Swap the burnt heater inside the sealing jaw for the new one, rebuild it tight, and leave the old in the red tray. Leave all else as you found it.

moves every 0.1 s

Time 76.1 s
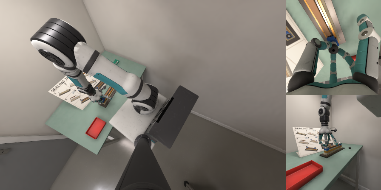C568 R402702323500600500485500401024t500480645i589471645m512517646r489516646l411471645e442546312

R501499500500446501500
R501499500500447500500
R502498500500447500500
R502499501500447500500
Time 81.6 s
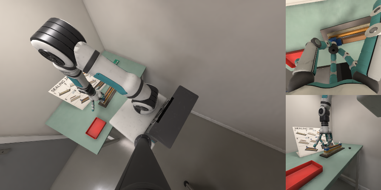C568 R402701324500600500600500493028t500478647i612463629m513517647r487518646l391465633e442545312

R501500500500484500500t500503498i499500501m498497498r501498499l497499497
R501500500500469500500t500506496i495502504m496494497r503496497l501500500
R501499500500455500500i494502505l504501503
R501499500499448500500t500507497i494502505m497493497l505502504
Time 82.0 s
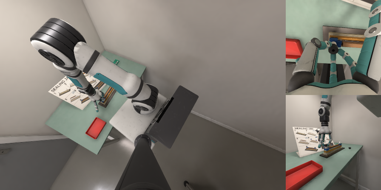C568 R402702324500600500594500535026t500479646i609465632m511517647r487517646l395466636e442546312

R501499500499447500500t500508496i494502505m497492496r504496497l504501503
R501498501500447500500i494502505m497491496
R502498500500447500500t500508496i494502504
R501499500500447500500i494502504l499500500
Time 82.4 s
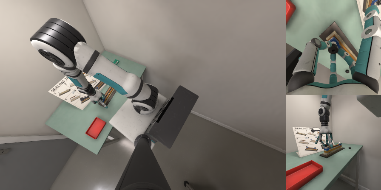C568 R402701323501600500542500591025t500480646i602467638m511517646r488517645l401467640e442546312

R501499501500447500500i493502504
R501498501500447500500i493502504
R501498500499447500500i493502504l501500500
R501499500499447500500i494502503l503501502
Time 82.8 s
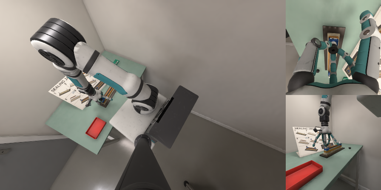C568 R402701324501600500466500594025t500480646i594469642m511517646r488517645l401468640e442546312

R501499501500447500500i495502503l504501502
R501498500500447501500l504502502
R501498500500447500500
R501499501500447500500t500509496m498491496r504497498l503501502
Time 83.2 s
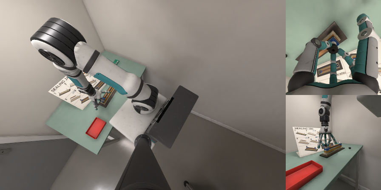C568 R402701324500600500410500543025t500479646i590471645m511517646r488516645l406470643e442546312

R501499500500447500500l504501502
R501498500500447500500
R501499500500447500500
R501499500500447500500
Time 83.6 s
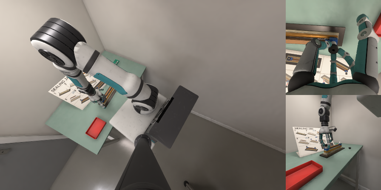C568 R402701324500600500406500467025t500479646i589471645m512516646r489517645l409471645e442546312

R502499500500447500500r502497498l502501500
R502499500500447500500
R502499500500447500500
R501499500500447500500
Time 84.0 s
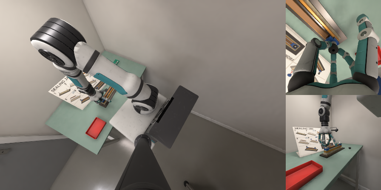C568 R402701324500600500457500410025t500479646i589471645m512516646r489517645l412472645e442546312

R501499500500447500500
R501499501500447500500
R502499501500447500500
R502499500500447500500
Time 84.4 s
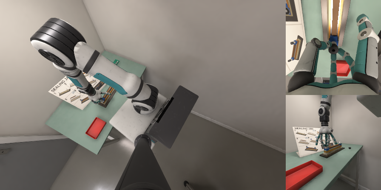C568 R402701324500600500533500405025t500480646i589471645m512517646r489517645l412472645e442546312

R501499500499447500500
R501499500499447500500
R501499501500460501500
R501499500500481501500
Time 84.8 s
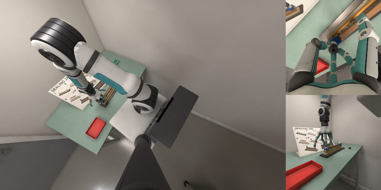C568 R402701324500600500586500450025t500480646i589471645m512517646r488517645l412472645e442546312

hold
Rt500506497m499493497r500498500
hold
Rt500503499m499497499r500499500
Rt500500499m499500500r500500499
R502499501500501500500t500499500m500501500
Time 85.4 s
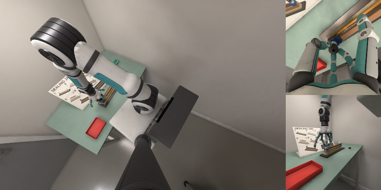C568 R402701323500600500588500453027t500479646i589471645m512518647r488518646l412472645e442545312

R502499501500503500500r500501500
R501499500500507500500t500499500m501500500r499501500
R501499500500512500500t500498500i503499499m502502500r499502500l497499499
R502499500500524500500t500497500i504499498m503503500r498502500l496499498
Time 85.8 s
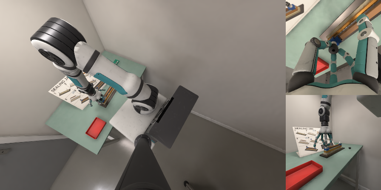C568 R402701324500600500583500444030t500477646i590471645m513519647r487519645l411471645e442545312

R502499500500540500500i505498497l495498498
R501499500500550500500t500498500i511496493r498501501l487496493
R501499500500553500500i513496492l485495491
R501499500500553500500i513496491l485495490
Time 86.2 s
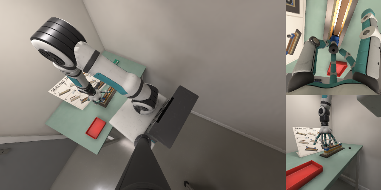C568 R402701324500600500531500405036t500475646i600467639m515521647r485521646l399467639e442545312

R502499500500553500500i511496491l490496492
R502499501500553500500i508497493l494498494
R501499501500553500500l497499497
R501499500500552500500l496499496
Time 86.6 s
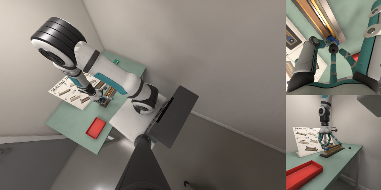C568 R402701324500600500455500411036t500475646i611464630m515521647r485521646l391465633e442545312

R501500500500552500500l498499498
R502500500500553500500i501500499l497499498
R502499500500553500500
R501499500500553500500l497499497
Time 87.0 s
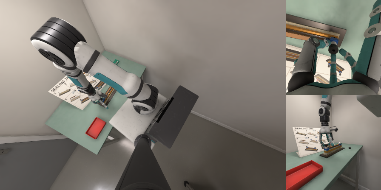C568 R402701324500600500405500468036t500475646i612464629m515521647r485521646l390464631e442545312

R501499500500553500500
R501499500500553500500
R501499500500553500500
R501499501500553500500
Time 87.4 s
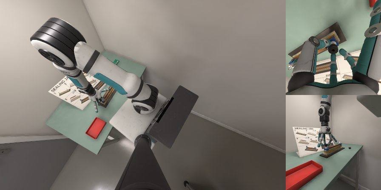C568 R402701324500600500410500544036t500475646i613463629m515521647r485521646l388463630e442545312

R502499501500553500500
R502499500500553500500
R502499500500553500500
R501499500500553500500
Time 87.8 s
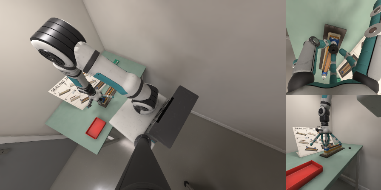C568 R402701324501600500468500595036t500475646i613463629m515521647r485521646l388463630e442545312

R501499500500553501500
R501499500500553501500
R502499500500553500500
R502499501500553500500
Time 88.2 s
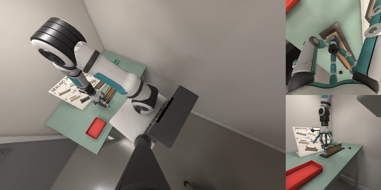C568 R402701324500600500544500590036t500475646i613463629m515521647r485521646l388463630e442545312

R501499501500553500500
R501499500500553500500
R501499500500552500500
R502499500500552500500
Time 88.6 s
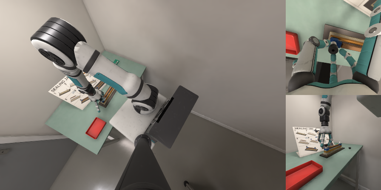C568 R402701324500600500594500533036t500475646i613463629m515521647r485521646l388463630e442545312

R502499500500547500500
R501499500500527500500
hold
R501499500500501500500
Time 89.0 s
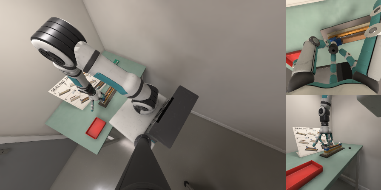C568 R402701324500600499599500490036t500475646i613463629m515521647r485521646l388463630e442545312

hold
hold
R502499500500499500500t500502500m498497499r501499500
Rt500504500m497495499r502497500
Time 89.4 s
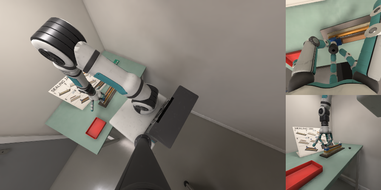C568 R402701324500600499599500490035t500475646i613463629m515521647r485521646l388463630e442545312

R501499500500498500500m497496500
R501499500500496500500t500504500m497496500r502496500
R501500501500491500500t500502500m499499500r501498500
R502500501500484501500t500502499i499500501m498498499r501498499l501500501
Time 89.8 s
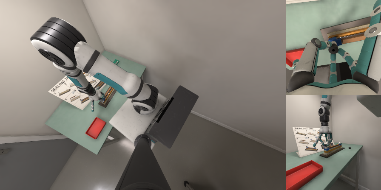C568 R402701324501600500600499497027t500479646i613463629m512517647r487517647l388463630e442545312

R501499500500471501500t500505497i494502505m497496497r503497497l505502505
R501499500500458500500r504497497l506502505
R501499500500451500500t500505497i494502505m498495497l506502505
R501498500500450500500t500506497i494502505r505497498l506502505
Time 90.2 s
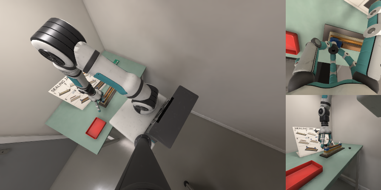C568 R402701324500600500587500550025t500480645i607465634m512517646r487517645l393465635e442546312

R502498500500450500500i494502505m497494497r505496497l506502505
R501498501500450500500t500507497i494502504l506502505
R501498501500450501500i494502504m496494497r505495497
R501499501500450501500i493502504
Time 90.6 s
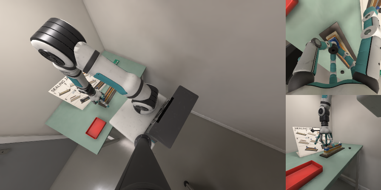C568 R402701324500600500530500595025t500480645i600468639m512516646r487516645l399467640e442545312

R501499501500450500500i493502504
R501498500500449500500i493502504
R501498500500449500500i493502504
R501499501500450500500
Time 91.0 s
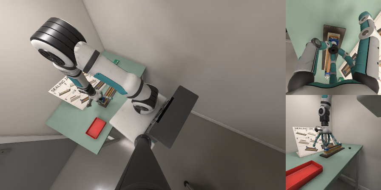C568 R402701324500600500458500591024t500480646i592470644m512516646r487516645l400468640e442545312

R501499500500450500500
R501499500500450500500
R501499500500450500500
R501498500500450500500
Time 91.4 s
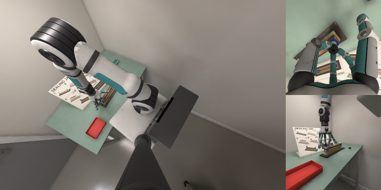C568 R402701324500600500408500539024t500480646i589471645m512516646r488516645l400468640e442545312

R502499500500450500500
R502499500500450500500
R501499501500450500500
R501499501500452500500
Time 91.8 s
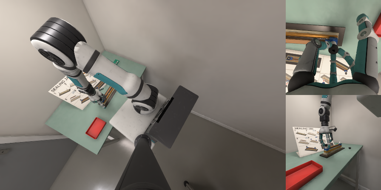C568 R402701324500600500406500466024t500480646i589471645m512516646r488516645l400468640e442545312

R502498500500462500500
R502496500500475500500
R501494500500485500500
R501492500500490500500
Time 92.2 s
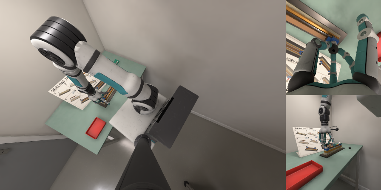C568 R402700324500600500428500431024t500480646i589471645m512516646r488516645l400468640e443545312

R501490500500494500500t500506497m495497497r503497498
R502489500t500505498m496498498r503498499
R502493500
hold
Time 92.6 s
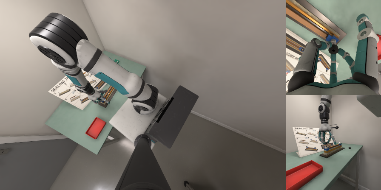C568 R402696324500600500432500427025t500481646i589471645m512517646r488517646l400468640e445542311

Rt500504498
R501498501
hold
R501499500
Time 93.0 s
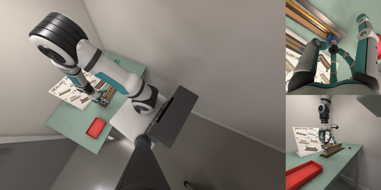C568 R402696324500600500432500427025t500481646i589471645m512517646r488517646l400468640e445542311

R501499499
R503496497500502500500
R505494494500505500500
R509498486500511500500
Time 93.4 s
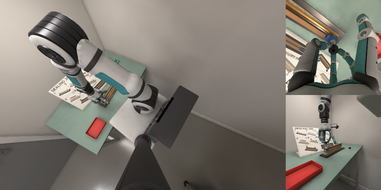C568 R402695322500600500429500430025t500481646i589471645m512517646r488517646l400468640e446541310

R514505478500517500500
R518514470500523501500m496496498r504496498
R520521466500527500500t500505497r504495497
R521527464500528500500t500506497m495495497r505495497
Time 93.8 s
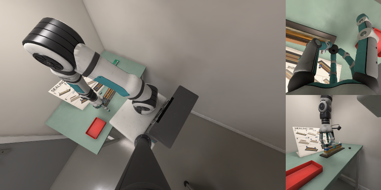C568 R409701310500600500411500455025t500481645i589471645m512517646r488517646l400468640e443542304

R520529465499527500500t500507496
R518530470499524500500m495494497r505495497
R514528477500519501500
R509526487500511501500t500506497
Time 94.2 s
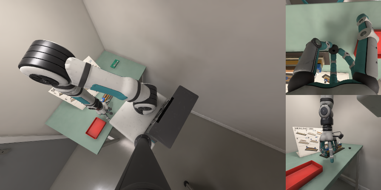C568 R415714298500600500401500488024t500481645i589471645m512517646r488517646l400468640e434551297

R505523494499505500500
R502517499t500504498m495496497r504495497
R501510500t500503499r503496498
Rm496497498
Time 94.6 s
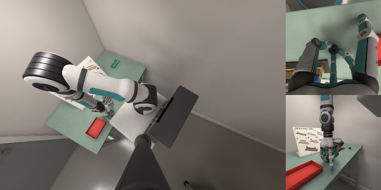C568 R417722296500600500400500493025t500481645i589471645m512517646r488517646l400468640e429558296

R501500500r503497498
hold
hold
Rt500503498m497498498
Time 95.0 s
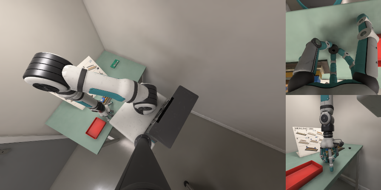C568 R416722296500600500400500493025t500480646i589471645m512517646r488517646l400468640e429558296

Rt500501499m499499499r501499499
Rt500499500m500501500r500501500
Rm500501500
Rt500499500m501501500r499501500
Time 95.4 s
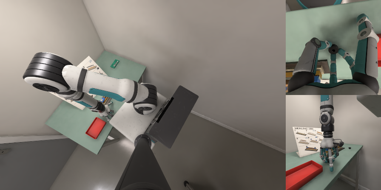C568 R416722296500600500400500493028t500479646i589471645m513518646r487518646l400468640e429558296

Rt500499500r499501500
Rt500497500m502502500r498503500
Rt500496500i503499499m502503500l498499499
Ri513496492m502503500l494498495
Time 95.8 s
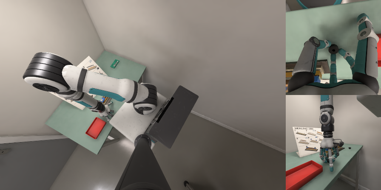C568 R416722296500600500400500493034t500476646i591470645m515520646r485520646l400467640e429558296

Rt500497500i516495489l492497493
Rt500498501i516495489r499501501l493498495
Ri511497492
Ri507498494l490497491
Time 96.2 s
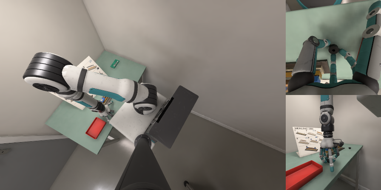C568 R416722296500600500400500493037t500473647i609465633m515521646r484522647l394466635e429558296

Ri505499496m500501500l493498493
hold
Rt500499500i502499498m501502500r499501500
R502493501t500495500m503504500r497504500
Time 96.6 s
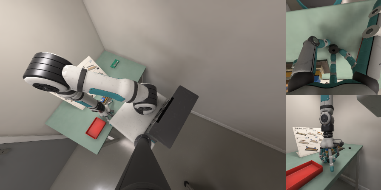C568 R416722296500600500400500493039t500473647i612464630m516522646r484522647l388464629e429558296

R502485501t500492500m505507500r495507500
R501475504500501501500t500490500i503499497m507509501r494509500
R501468510500503500500t500490500m506508501r494508500
R500465522500506500500i504499496m504505500l500500501
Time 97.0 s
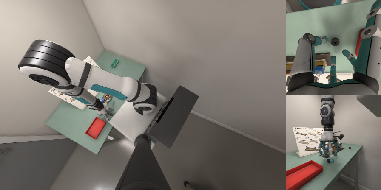C568 R416710299500600500400500496061t500461647i611464631m522531647r477531647l388464629e435550298

R500467534500509500500t500497500m502503500
R500473544500512500500l500500501
R500479549501514500500
R499484551501515500500
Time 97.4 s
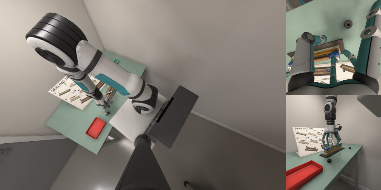C568 R416700318500600500401500514066t500459647i611464631m524533647r476533647l388464630e446541308

R499488552500515500500l499499499
R499493554500515500500l498499498
R500499553501515499500
R500505547501513499500l499500499
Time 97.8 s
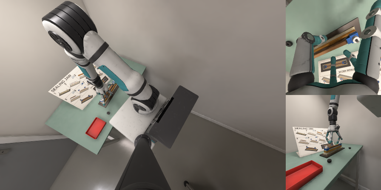C568 R415698340500600499406500535066t500459647i611464631m524533647r476533647l387463629e450541320

R500510538501511500500
R501513524501507500500
R501512512501503500500
R501507504
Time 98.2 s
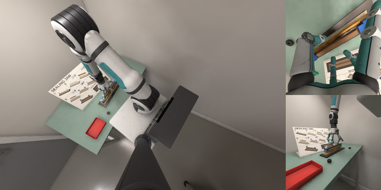C568 R415703349501600500410501543066t500459647i611464631m524533647r476533647l387463629e448546328

R501502501
R501500500
hold
hold
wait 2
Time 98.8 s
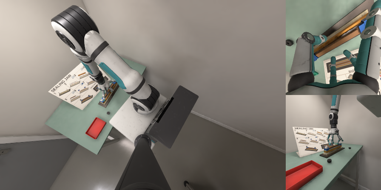C568 R415704349500600500410500543066t500459647i611464631m524533647r476533647l387463629e448547328

R502507500
R502514499500501500500
R501521500
R501523500
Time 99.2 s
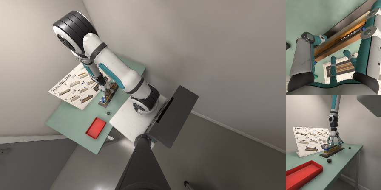C568 R415711349501600500410501544066t500459647i611464631m524533647r476533647l387463629e445551330

R501520500
R502512500
R501505500
hold
